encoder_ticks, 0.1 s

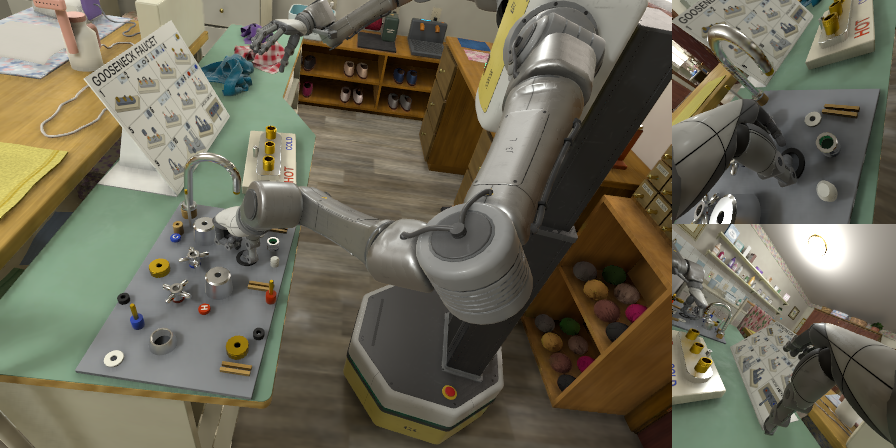R joints 59 66 -87 87 20 31 53, 698 -209 1031, 27 55 -79, 35 71 62, 104, tips 9 -10 133, 25 112 135, 6 113 135, -11 113 131. L joints 15 73 -48 114 44 -33 25, 533 384 854, 0 0 -100, -88 48 0, 7, tips 17 -34 122, 18 -67 123, 6 -47 80, -11 -43 72. Torso joints 811. Base. Camera 266 935 1479, 11 -75 -66, -96 -25 12
2716,2798,1063,3037,2279,2402,2647,104,9,-10,133,25,112,135,6,113,135,-11,113,131,2215,2879,1506,3345,2547,1671,2334,7,17,-34,122,18,-67,123,6,-47,80,-11,-43,72,811,0,0,2048

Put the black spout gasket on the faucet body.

2716,2798,1063,3037,2279,2402,2647,104,9,-10,133,25,112,135,7,113,135,-11,113,131,2215,2878,1505,3344,2547,1672,2333,7,17,-34,122,18,-67,123,6,-47,81,-11,-43,72,811,0,0,2048
